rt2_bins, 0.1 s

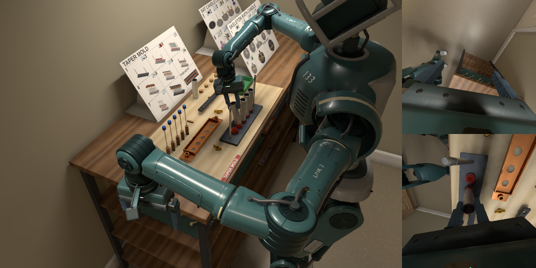R 360 -198 987, -21 -2 -98, 97 8 -21, 26. L 451 449 1108, 0 0 -100, 100 -8 0, 110. Base. Camera 202 853 1742, 21 -73 -65, -97 -23 -5

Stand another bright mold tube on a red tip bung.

0 127 128 128 128 126 128 221 128 128 128 128 128 128 0 128 128 128
